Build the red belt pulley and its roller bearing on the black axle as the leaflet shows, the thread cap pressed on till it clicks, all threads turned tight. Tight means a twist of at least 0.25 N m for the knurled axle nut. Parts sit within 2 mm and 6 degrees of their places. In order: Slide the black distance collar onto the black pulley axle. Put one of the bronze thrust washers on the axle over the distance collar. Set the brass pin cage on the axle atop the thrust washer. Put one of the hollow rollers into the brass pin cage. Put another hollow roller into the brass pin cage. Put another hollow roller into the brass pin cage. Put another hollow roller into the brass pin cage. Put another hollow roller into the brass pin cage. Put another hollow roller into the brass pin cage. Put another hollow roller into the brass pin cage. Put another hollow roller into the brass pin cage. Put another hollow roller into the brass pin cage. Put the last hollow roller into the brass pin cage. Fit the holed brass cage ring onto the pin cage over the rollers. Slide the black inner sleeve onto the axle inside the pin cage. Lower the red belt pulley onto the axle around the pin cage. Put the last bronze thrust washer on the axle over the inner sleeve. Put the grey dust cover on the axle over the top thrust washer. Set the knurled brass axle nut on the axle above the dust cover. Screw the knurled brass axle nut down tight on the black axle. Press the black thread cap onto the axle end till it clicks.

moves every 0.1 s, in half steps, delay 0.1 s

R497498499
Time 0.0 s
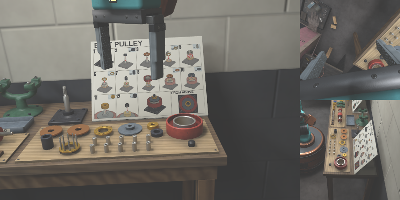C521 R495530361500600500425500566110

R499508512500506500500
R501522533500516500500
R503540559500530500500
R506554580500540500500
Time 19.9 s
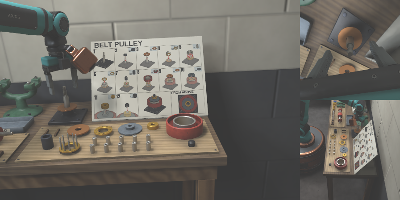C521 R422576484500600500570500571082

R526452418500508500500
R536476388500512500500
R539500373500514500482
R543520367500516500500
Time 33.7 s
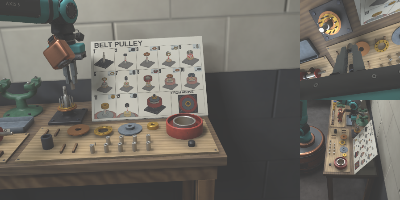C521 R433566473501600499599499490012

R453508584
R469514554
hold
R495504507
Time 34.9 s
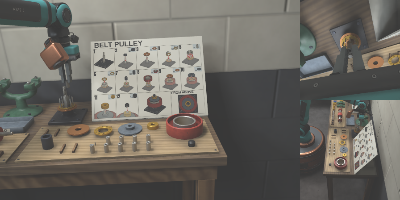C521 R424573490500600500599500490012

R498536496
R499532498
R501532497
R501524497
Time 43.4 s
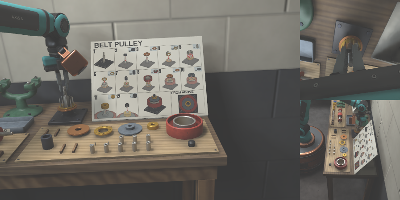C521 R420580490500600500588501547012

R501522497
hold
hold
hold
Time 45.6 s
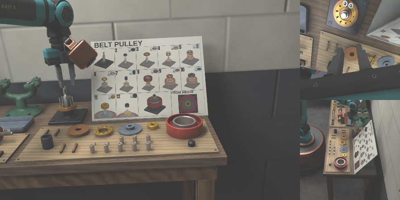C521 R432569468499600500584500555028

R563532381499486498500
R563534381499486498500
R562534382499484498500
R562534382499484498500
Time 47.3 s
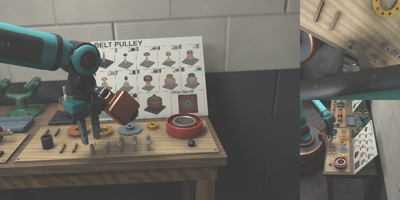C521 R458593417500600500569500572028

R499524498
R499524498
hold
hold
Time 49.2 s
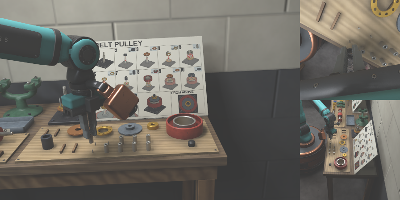C521 R458588418500600500569500572012

R444444593
R435454607
R429460614
R427462617
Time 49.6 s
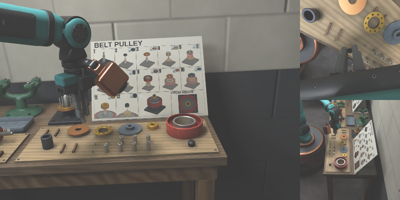C521 R451578430501600499569500572012

R427464617
R427464617
R429464616
R429464616
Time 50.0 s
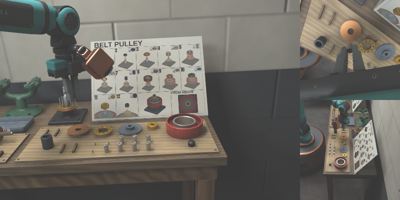C521 R438571452501600499569500572012

R429466616
R430468618
R429476616
R431486613
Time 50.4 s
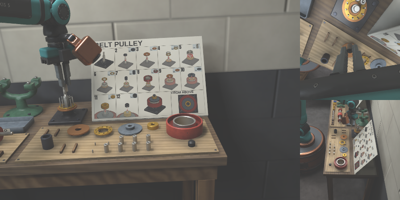C521 R427566471501600499569500572012

R443502591
R459514565
R477514534
R491508513
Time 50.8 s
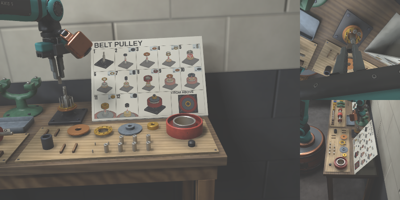C521 R418566486501600499569500572012

hold
hold
hold
R499520498
R499542498
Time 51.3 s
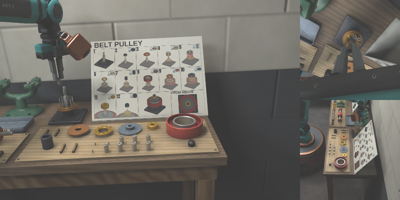C521 R417567487500600500569500572012

R499560498
R501560497
R501548497
R500536496
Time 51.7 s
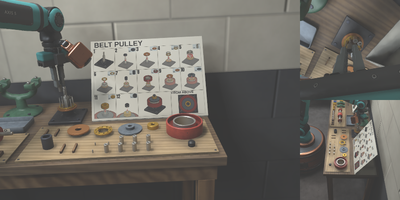C521 R417577488500600500569500572012

R501530497
R500530496
R501524497
hold
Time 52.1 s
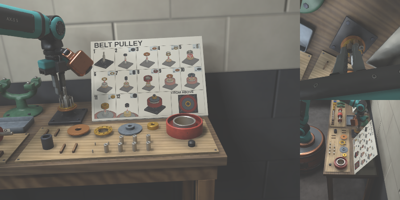C521 R417582487500600500569500572012

hold
hold
hold
R501498497500500500510
R501498497500500500507
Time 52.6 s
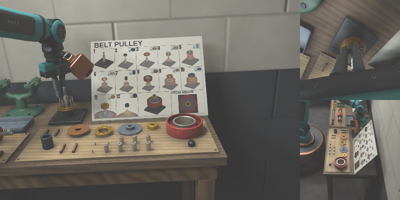C521 R417584487500600500569500572012

hold
hold
R499484498
R499460498
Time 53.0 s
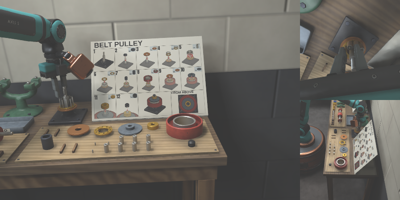C521 R418584487500600500569500572019

R500432496
R502412495
R517416480500496500500
R542436459500488500500
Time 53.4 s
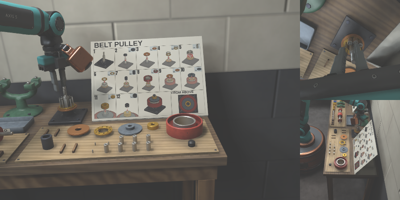C521 R418574487500600500569500572019

R569464432500480500500
R588488413501474502500
R596504405500472500508
R599518403500472500500
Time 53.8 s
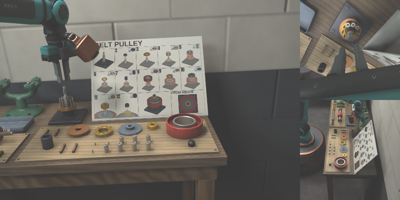C521 R428568477500600500561500579019

R599526403500472500500
R597530404500472500500
R596532402501472497500
R597532404501470497500
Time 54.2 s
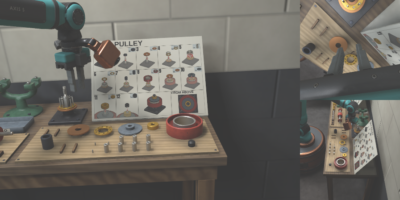C521 R442572463499600500549500587027

R596532402499470498500
R597532404499472498500
R597534404499472498500
R597536404499472498500
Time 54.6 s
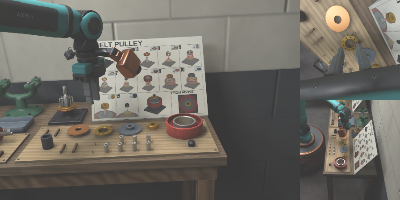C521 R458577448499600500534500594027

R593540409499472498500
R584550418499476498500
R564558436499482498500
R540562460499488498500
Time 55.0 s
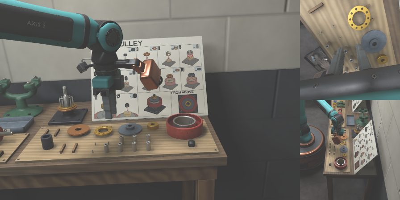C521 R474585432499600500518500598027

R519552479
hold
R501512497
hold
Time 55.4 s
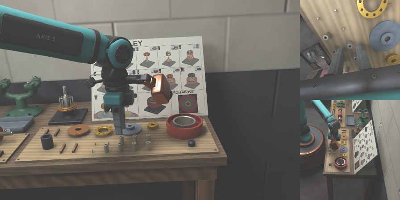C521 R478593428500600500514500599027

hold
hold
R497506499
R497516499
R497524499
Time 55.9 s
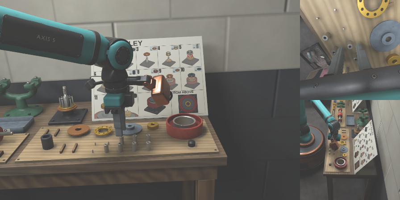C521 R478593428500600500514500599027

R498524501
hold
hold
R499500498
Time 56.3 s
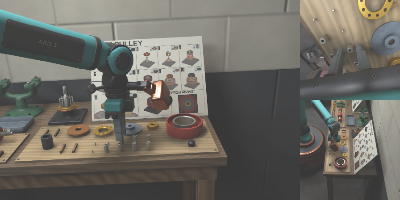C521 R478597428500600500514500599027

hold
hold
R499498498500500500473
hold
hold
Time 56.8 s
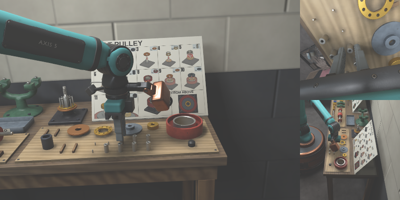C521 R478598428500600500514500599013

hold
R497484499
R497458499
R496432502
R492412506
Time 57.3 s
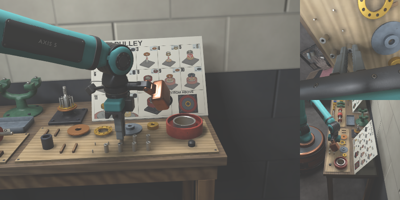C521 R478596428500600500514500599012

R474412520
R450422543
R425438565
R406452581
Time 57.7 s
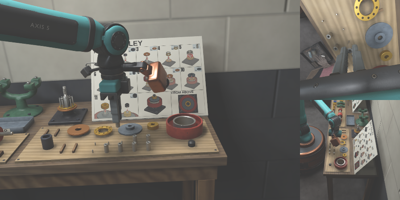C521 R475583431500600500514500599012

R398458587
R395462590
R394462591
R394464591
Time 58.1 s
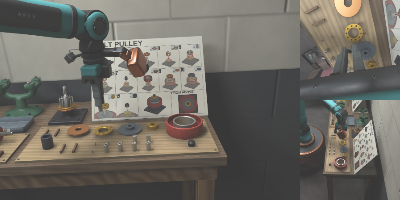C521 R460575444501600499514501599012

R394462591
R394464591
R395464593
R393466594
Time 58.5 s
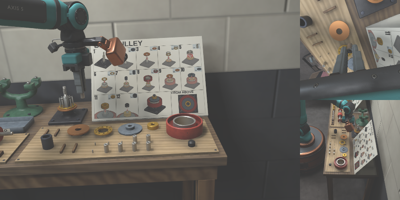C521 R443570459501600499514501599012

R395472593
R394480591
R406494581
R426508562
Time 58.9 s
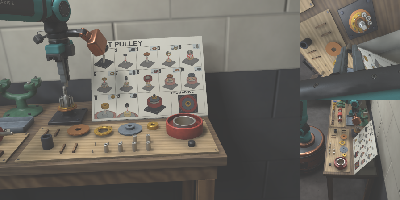C521 R424565477501600499514501599012

R453514539
R476512519
hold
hold
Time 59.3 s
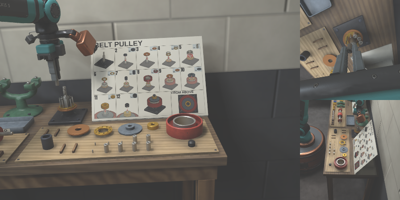C521 R417567484500600499514501599012

hold
R499520498
R499544498
R499560498
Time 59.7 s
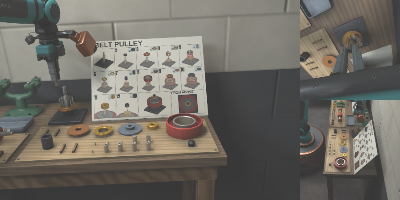C521 R416569484500600500514500599012

R501560497
R501546497
R501536497
R501532497
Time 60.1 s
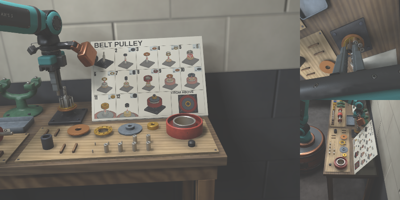C521 R416577484500600500514500599012

R501532497
R501526497
hold
hold
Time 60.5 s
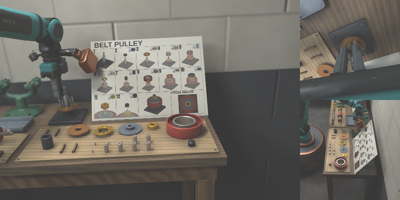C521 R416583484500600500514500599012

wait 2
R499498498500500500510
R499498498500500500507
hold
R500496496
hold
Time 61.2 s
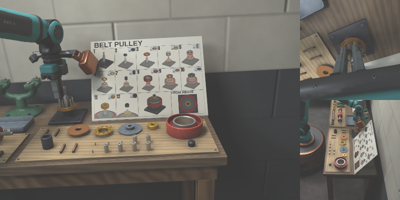C521 R416584484500600500514500599012

hold
R501484497
R501460497
R501434497
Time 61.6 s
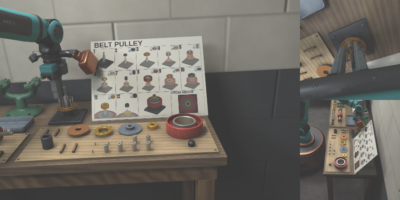C521 R416583484500600499514500599019

R501414497
R512418480
R535436453503498501500
R558462424501496502500
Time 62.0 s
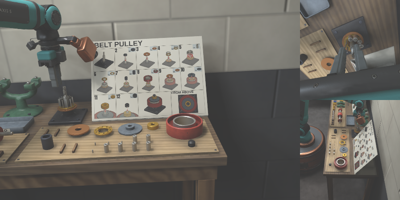C521 R418570482500600500514500599019

R574484402500494500500
R581504394500492500508
R583518389500492500500
R583526389500492500500
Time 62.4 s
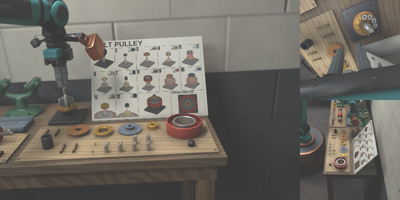C521 R428569468500600500511500599027

R584530391499492498500
R582532392499492498500
R582532392499492498500
R582534392499492498500
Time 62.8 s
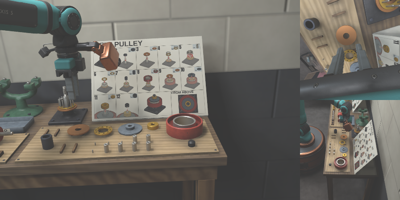C521 R443574448499600500506500600027

R582534392499492498500
R582534392499492498500
R582534392499494498500
R579538398499494498500
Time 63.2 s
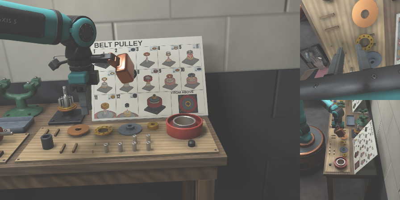C521 R457580431499600500501500600027

R571548409499494498500
R553558431
R533562454
R515552477
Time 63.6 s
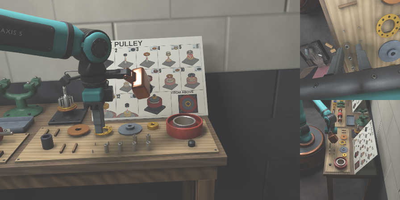C521 R466589418499600500499500600027

R504532491
hold
hold
hold
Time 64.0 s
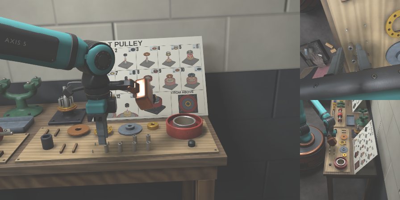C521 R467593417500600500499500600027

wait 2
R500508500
R500516500
R499524498
R499522498
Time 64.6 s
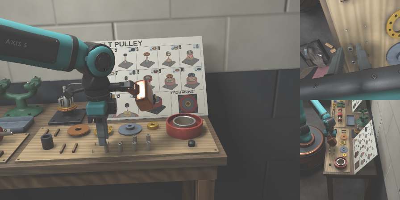C521 R467595417500600500499500600027

R497516499
hold
hold
R499498498
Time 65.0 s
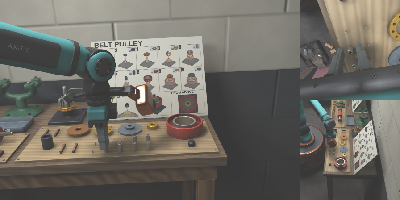C521 R467598417500600500499500600027

hold
hold
R497498499500498500473
hold
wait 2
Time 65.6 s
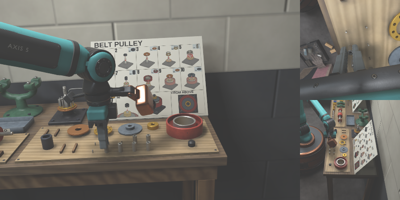C521 R467598417500600500498500600012

R499484498
R499460498
R498432501
R494414505
R480412523
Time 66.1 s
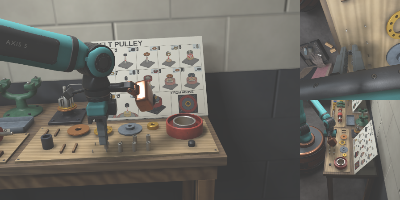C521 R467592417500600500498500600012

R459424547
R438438573
R422452590
R416458600
